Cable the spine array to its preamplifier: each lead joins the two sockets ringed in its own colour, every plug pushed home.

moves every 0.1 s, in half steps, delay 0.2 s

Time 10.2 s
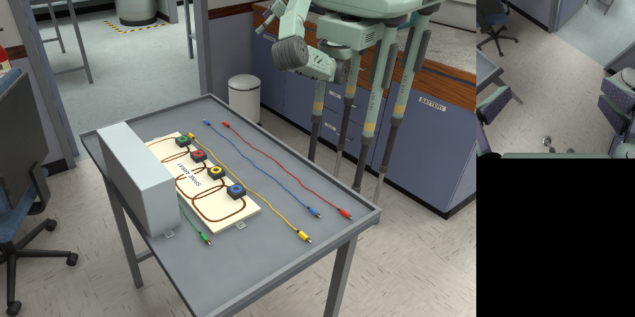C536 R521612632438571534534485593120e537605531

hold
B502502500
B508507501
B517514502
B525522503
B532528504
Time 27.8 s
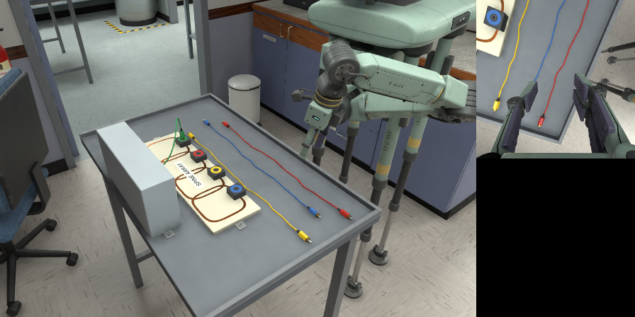C536 R545639448486598513558498581055e636611458

R564552440468514507500e569542564
R555552448473514508500e561554558
R542546457478512509500
R529538469484510509500
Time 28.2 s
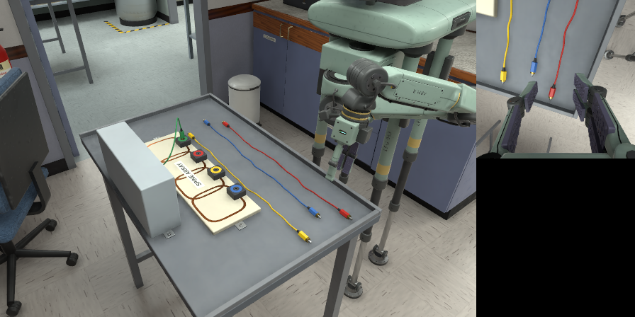C536 R560648435485598490566518573055e650620469

R515520484491506505500
R505508493
hold
hold
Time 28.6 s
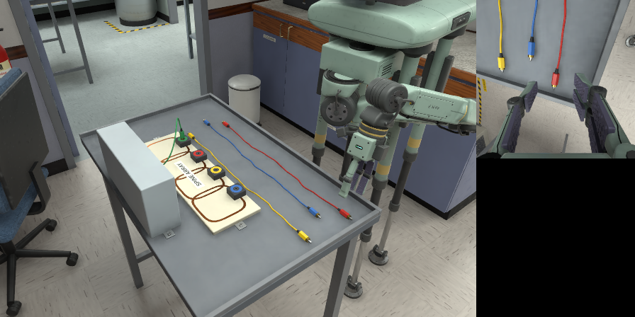C536 R567656429478595479570530565055e657632475

R496518496500508500472
R493536493500516500500
R489544491500520500500
R490542492500518500500
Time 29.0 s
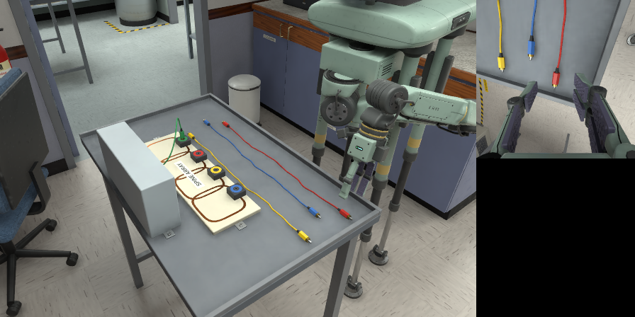C536 R567657428477595480571530563053e657633475

R490536492500512500500
R492530494500504500490
R493522495
R496516498
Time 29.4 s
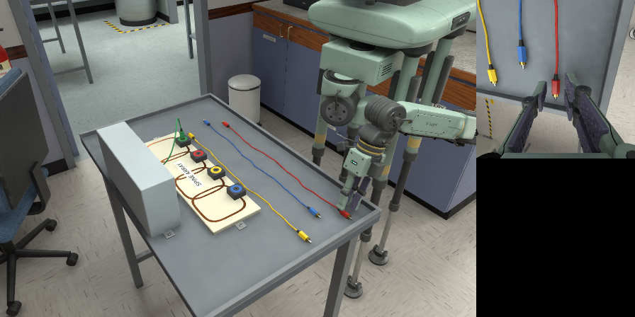C536 R565666426475595483579530554027e657640473

R497510500
hold
R500506500500500500480
hold
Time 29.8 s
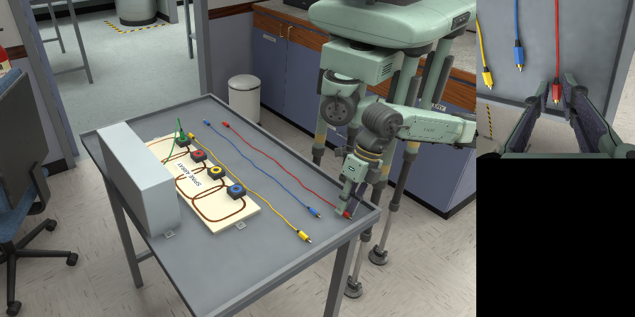C536 R564669426475595483579530554021e656641472

hold
hold
hold
hold
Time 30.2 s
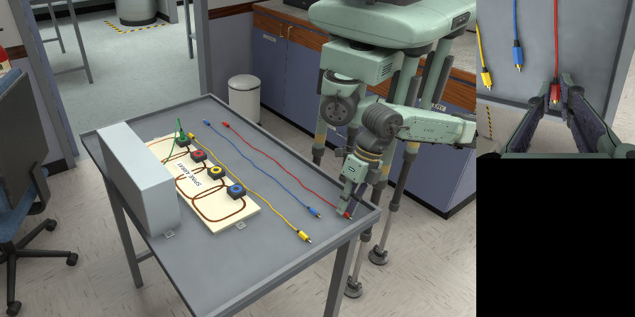C536 R564670426475595483579530554013e657641472

hold
hold
R497486500504502499500
R496472501510506499500
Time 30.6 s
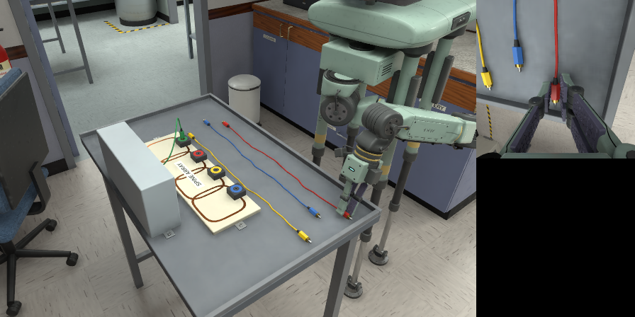C536 R564670426475595483579530554013e657641472

R495464507520510498500
R494464511527516497500
R489462512531518496500e471460464
R486462515534518496500e468440470
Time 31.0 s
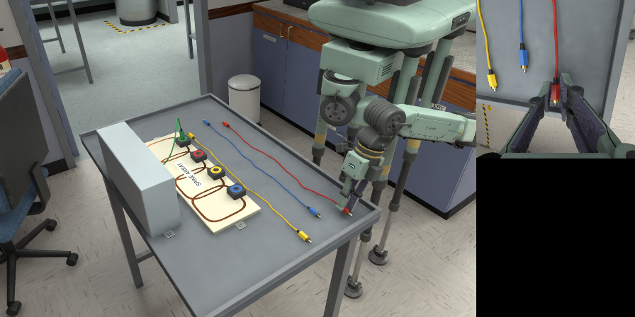C536 R564665426475596491581526553012e654638469

R482462519537516496500e465434473
R478462520536514498500e462436475
R473460521536512498500e460454471
R472460525535512500500e457476464
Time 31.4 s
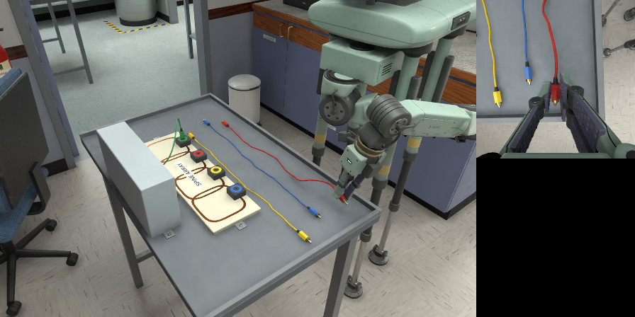C536 R561657429478596518588511547012e648627463

R464460529537510502500
R457462533537508502500
R448460538538504503500
R441460542538500506500
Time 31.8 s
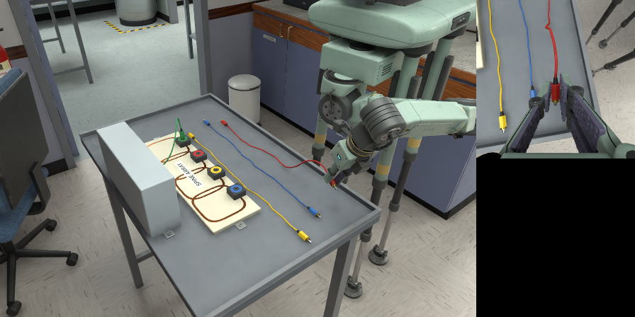C536 R555648435481588544591500540012e639621455

R432464547538496509500e463506471
R427468550536494510500e470510476
R419470554535488512500e476518479
R415474555532484514500e484528482
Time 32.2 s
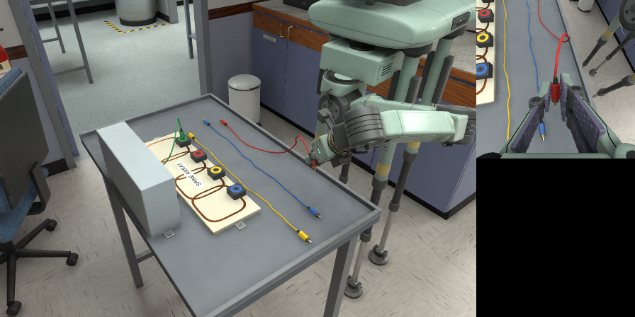C536 R542640443478572566592493538012e630622448

R411482556530480519500e491532487
R411488553526478520500e495536488
R414494551523474520500e502538493
R414496551522472521500e503542494
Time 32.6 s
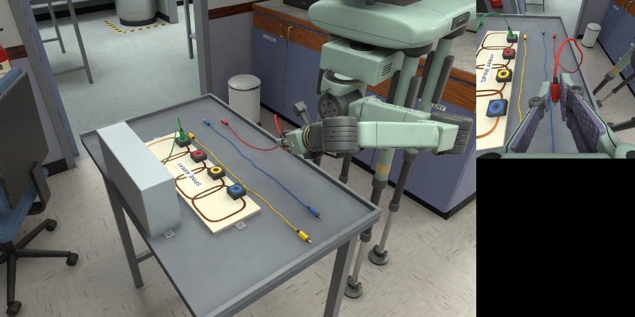C536 R524635455465552578589492545012e625626444

R415502549520472522500e504544496
R417508548517470522500
R420514545516468521500
R424516541513468521500
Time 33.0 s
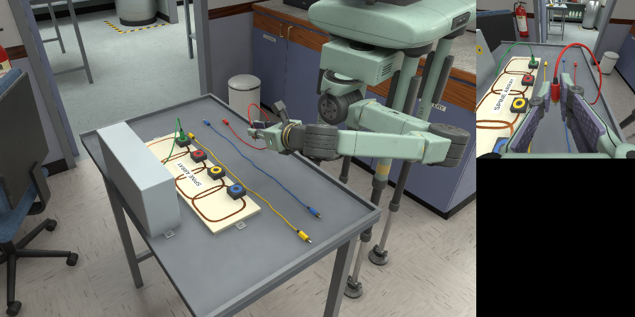C536 R506634466445533577580496560012e625634442

R426522540512466519500
R429526537509466519500e493528495
R433532533508466517500
R435536532508464517500
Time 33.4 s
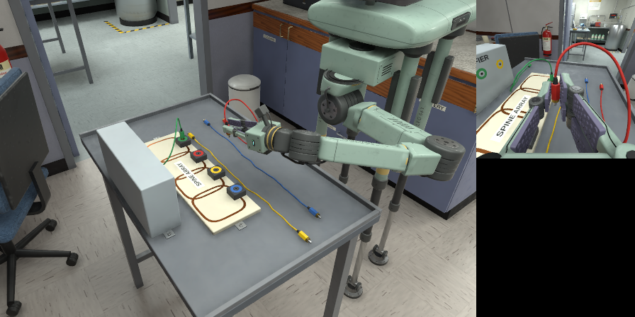C536 R489637475426517565565499576012e624643441

R442540528505462514500
R448544526504462510500
R458542519502466509500
R470536514501472504500
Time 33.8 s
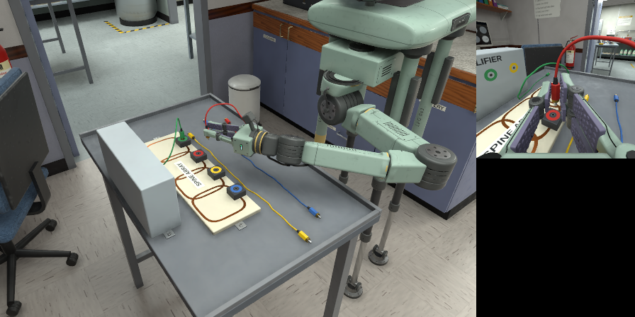C536 R475645481411504545545500589012e619647438

R485522508500484503500
hold
hold
hold
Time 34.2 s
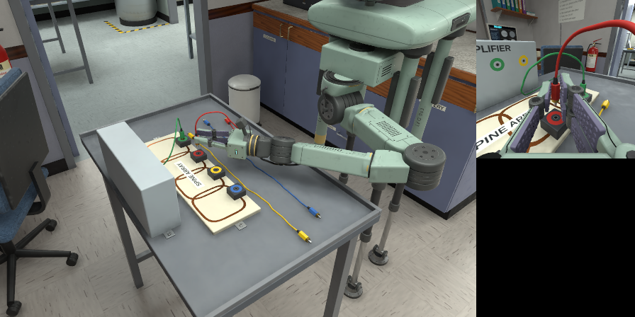C536 R468652484404499527527500596012e611644435

hold
R500516500
R500528500
R500528500
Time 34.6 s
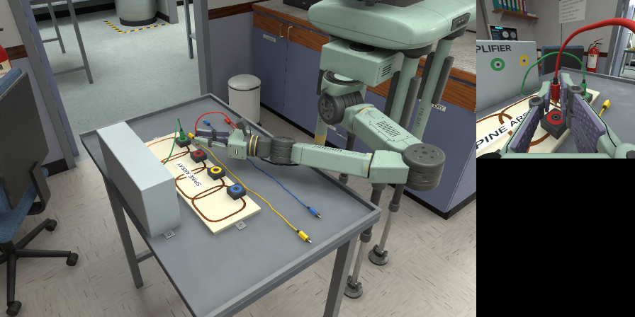C536 R468652484404499527527500596012e611644435

R500518500
R501514501
R500514500
R500516500500500497500
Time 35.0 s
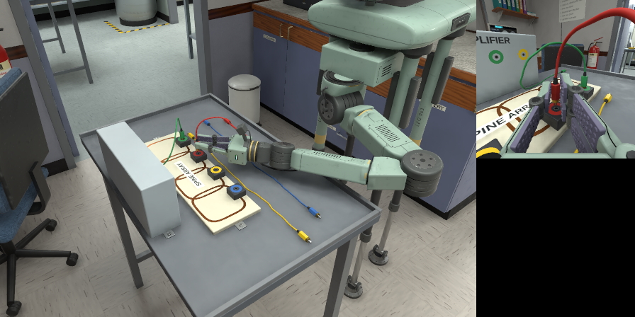C536 R468657484404499527527500596012e611650435

R497520500
R497526500497500494500
R497530500499500493500
R497526500499500493500
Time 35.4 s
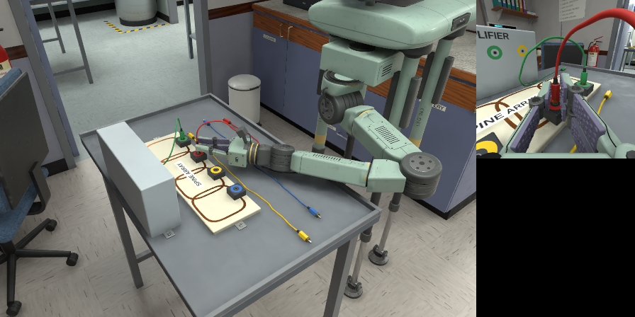C536 R468659485404499527527500596012e611652435

hold
hold
R499512499500500494500
R499500499500500497500
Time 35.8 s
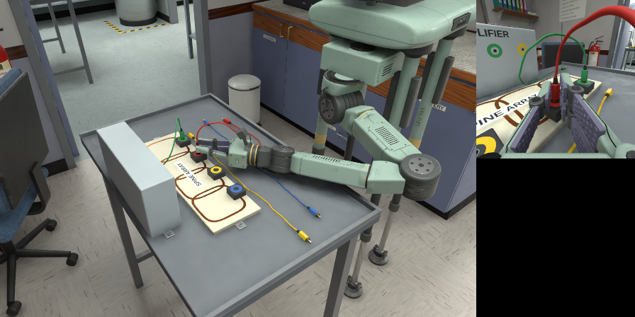C536 R468660485403499526526501597012e611653435

R499498499
R499498499500500500516
hold
R499500499500500500500
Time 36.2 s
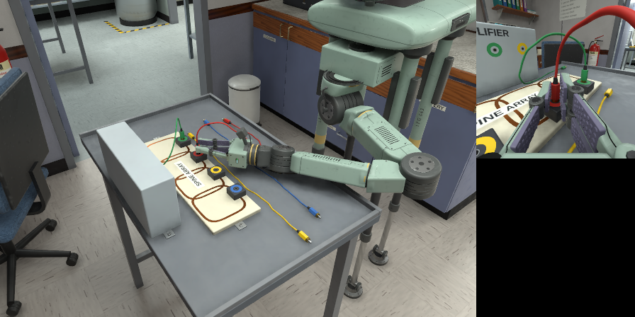C536 R468660485403500526526500597012e611652435

hold
hold
hold
hold
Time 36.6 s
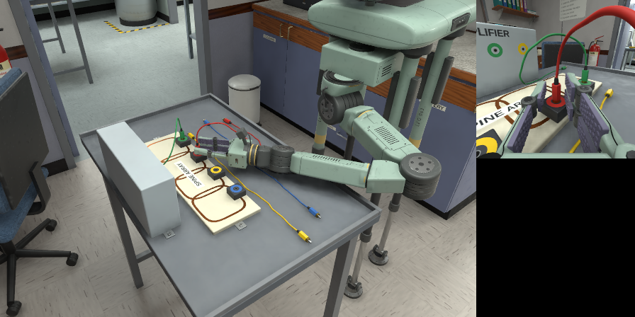C536 R468660484403500526526500597028e611652435

hold
hold
hold
hold
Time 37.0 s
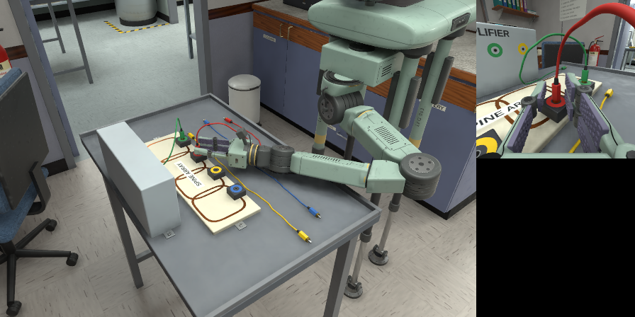C536 R468660484403500526526500597028e611652435

R503498500
R517492495499502499500
R533482486496502496500
R545476473489506488500
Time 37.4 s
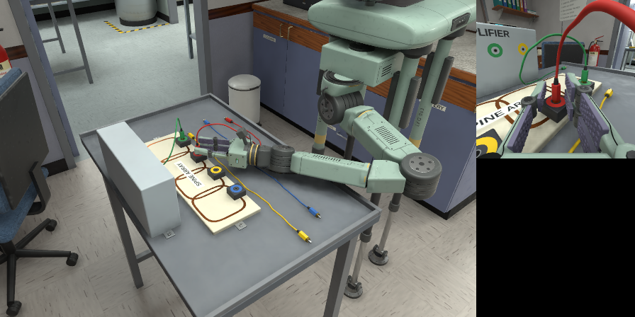C536 R469660484404500526526500596028e611652435

R550474463481510482500
R553474455477512478500
R556476452476512473526
R559476449476512473500
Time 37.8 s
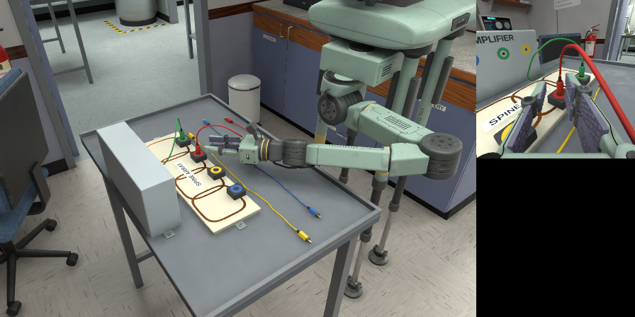C536 R478655478406512531532506595028e623640440

R559478446476512473500e539430546
R561478439476510473500e533434546
R563480438474510475500e526440544
R564484434474510475500e521448541
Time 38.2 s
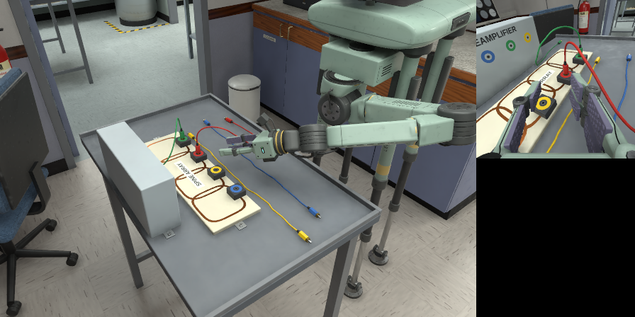C536 R491650467413536534541515590049e634623451

R564486431476510473500e513456532
R565488428476508473500e509478519
R568492426473508473500e507500507
R568496423473506473500e503508500
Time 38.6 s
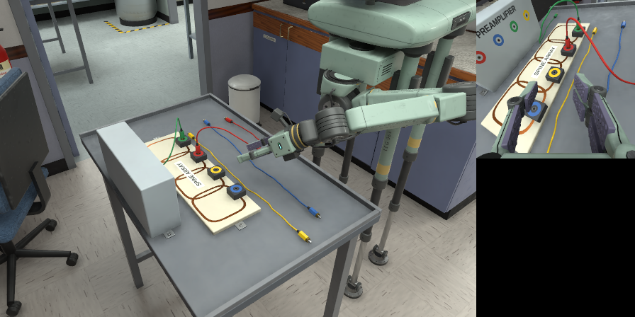C536 R505647454424557531551522583054e638611459

R565500423473506473500e499512493
R562504423473506473500e493504493
R559508422473506473500e492508488
R555510424473506473500e490496492
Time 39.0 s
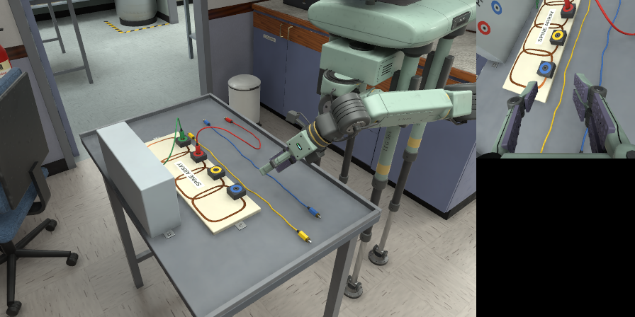C536 R520646438438576522559527576054e640612460

R553516425472504474500e490498492
R546522432470504476500e492502491
R539524435470504476500e492496494
R533526444470506476500e490498492
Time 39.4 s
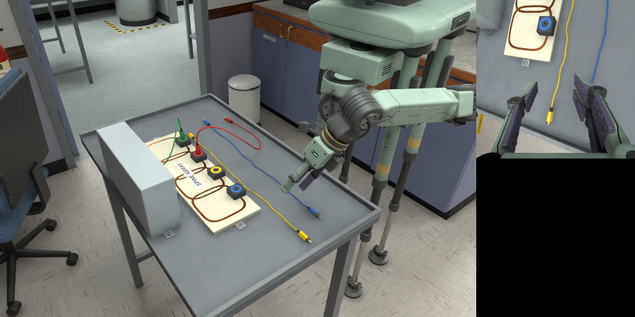C536 R532648423454589508567529569054e638612459

R527530452469506477500e492506491
R516528464470504481500e495502494
R507524475475504485500
R502512487486502491500
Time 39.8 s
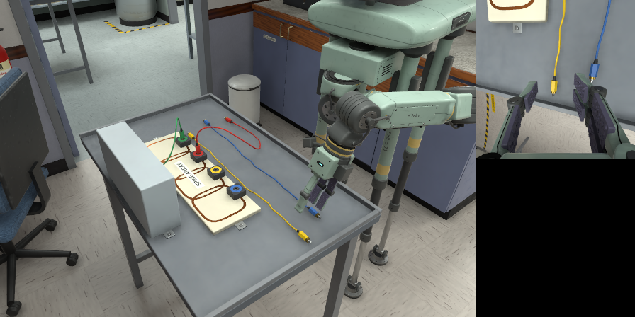C536 R538654412470595489574531559054e637613457

R500506494494500497500
hold
hold
hold
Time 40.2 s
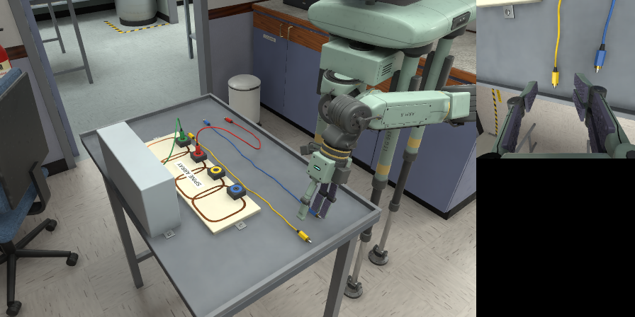C536 R539656409474595481577532556054e636612457

hold
R494518497500502500472
R489536494500504500500
R485544492500504500500
R486542494500504500500
R489536494
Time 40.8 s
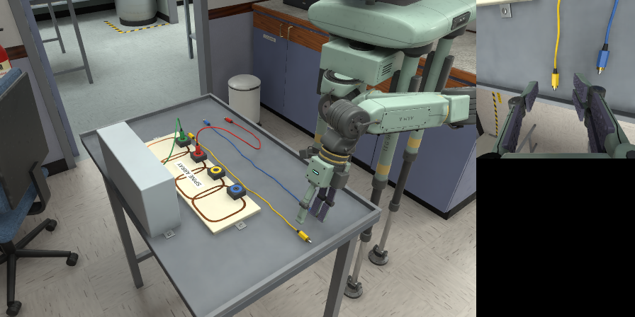C536 R538660409474595482577532555050e636614456

R492530494499502501487
R493522495
R496518498500500500500
hold
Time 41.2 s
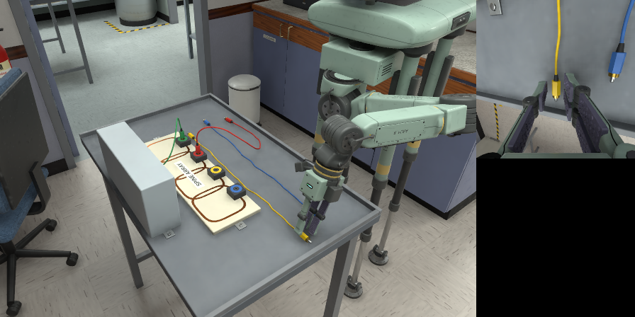C536 R535667407474595482578532553023e635617453

R499506499500500500479
hold
hold
hold
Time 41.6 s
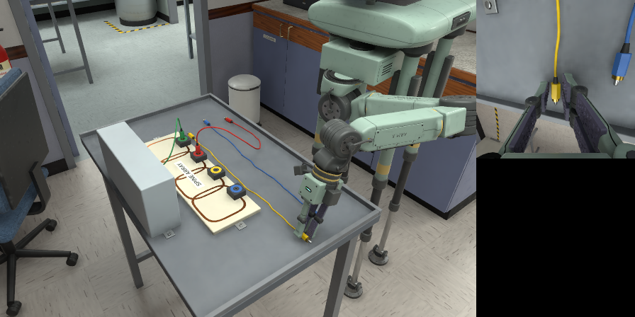C536 R535669407474595482579532553018e634618453

hold
hold
hold
hold
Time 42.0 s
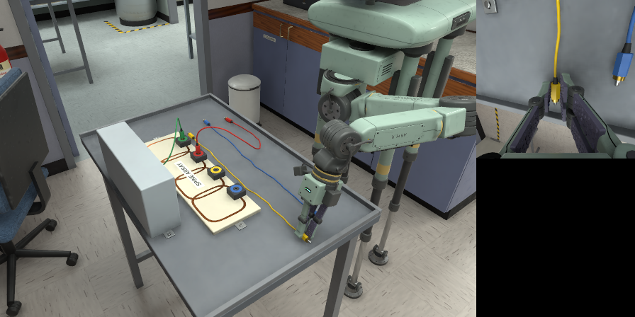C536 R535669407474595482579532553013e634618453

R499488501506500500500
R497474503511502501500
R497468506521506500500
R497470508531510499500
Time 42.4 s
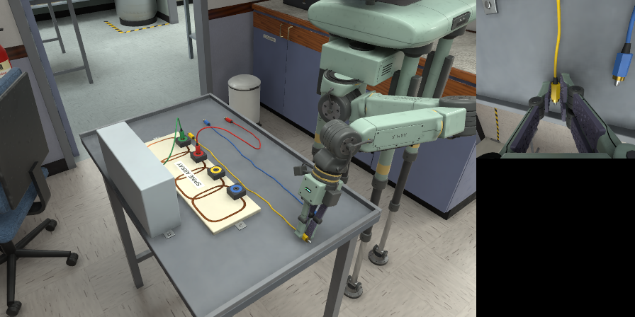C536 R535669407473595483578531553012e634618452

R495474512537512499500
R492472515537512499500
R492470518537510499500
R490470519537510499500
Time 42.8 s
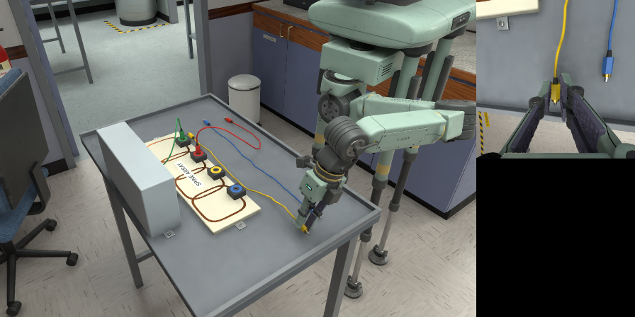C536 R534663409473596505582520554012e629619448

R488468522540510499500
R486466526540508499500
R483464532538506501500
R477462537537506502500
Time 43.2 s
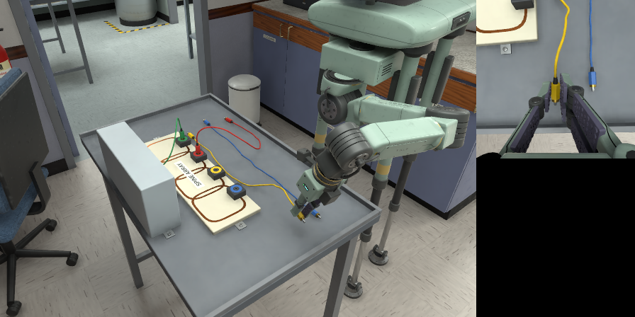C536 R532656413475591533586506551012e620621442

R471460545538504503500
R463458555539500505500e477510489
R456460561536492510500e490512492
R448464568533486513500e510522499
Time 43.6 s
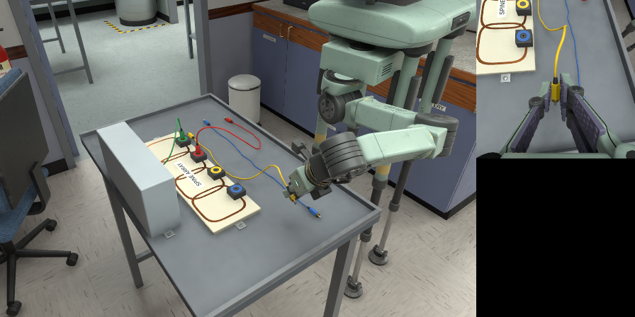C536 R527648421475578557588493547012e612623438

R445472571529480517500e523532501
R445480568526476520500e536536508
R447488561522472521500e543536512
R449494554516470521500
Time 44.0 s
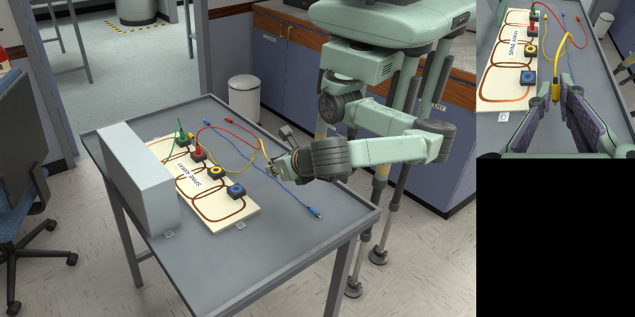C536 R517640435464560571585489552012e613627437

R454502547512468522500
R458506543512468522500
R460510539512466522500
R460514536507466520500
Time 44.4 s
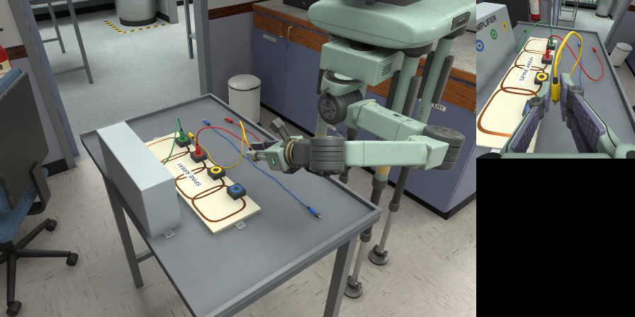C536 R506639446442544568574493567012e622634440

R462516532506466522500
R466518528506466522500e540526526
R466520525506464522500
R468520524505464520500
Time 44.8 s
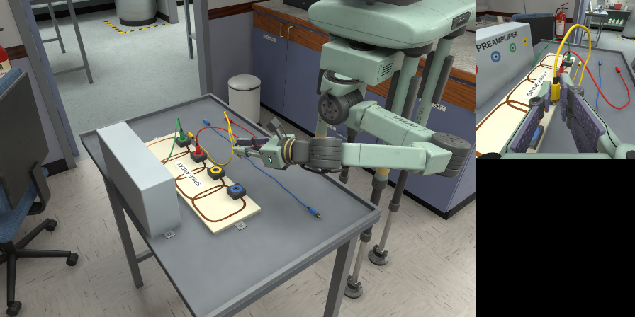C536 R497641454422530555557498582012e630643445

R469522522505464520500
R471524521503464519500
R474524518503464519500
R475524517505464517500
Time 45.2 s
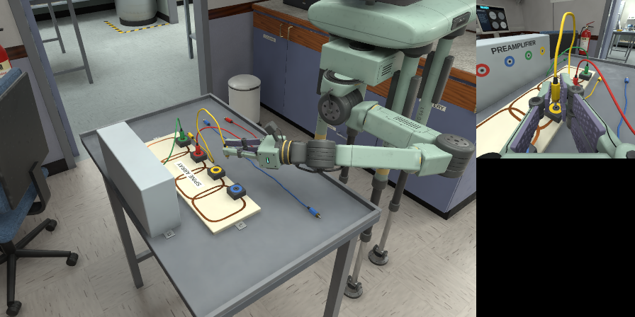C536 R490646460407515534534500594012e636646449

R478522514503468516500
R481520509501474513500
R489514502500484508500
hold
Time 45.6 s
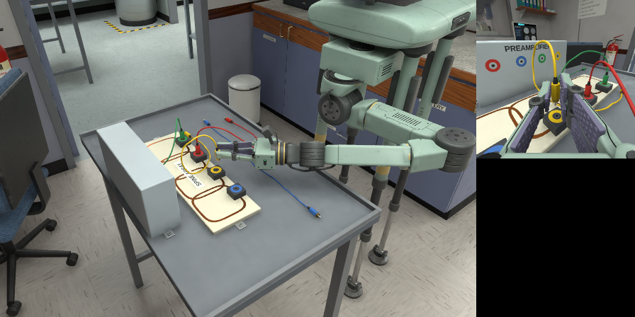C536 R484650463401503510510500599012e635641448

R500500500
hold
hold
R501516501
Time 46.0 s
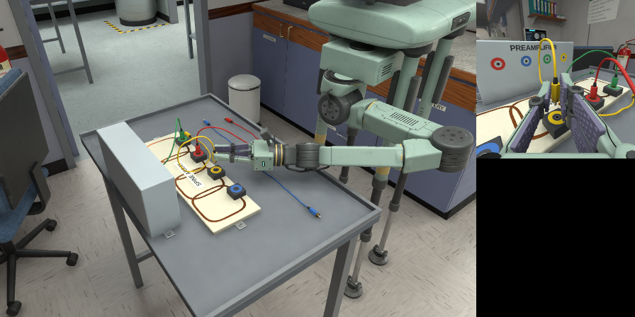C536 R483652463400499503503500600012e632639446

R501528504501500499500
R501528504
R500518503
R501514501499500499500
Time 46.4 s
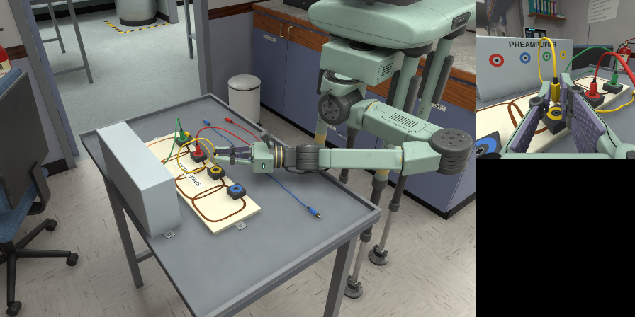C536 R483655464400499503503500600012e632642446

R501512501
R501516501
R500520503500500497500
R500526503500500494500
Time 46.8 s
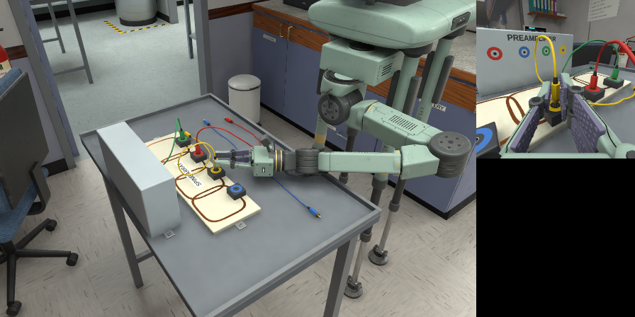C536 R483658464400500503503500600012e632644446

R499530501500500492500
R499524501
hold
hold
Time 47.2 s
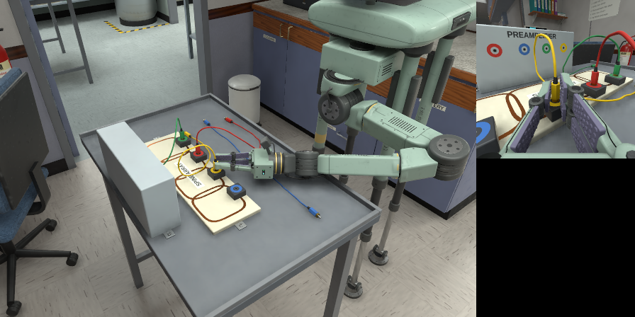C536 R483660464400499502502501600012e632646446

R501510501503502494500
R501500501503502497500
R501498501
R501498501499502499516
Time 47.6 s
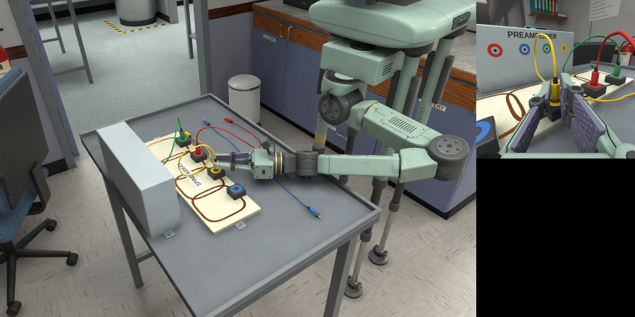C536 R483660464400499502502501600012e632646446

hold
R501498501500500500500
hold
hold
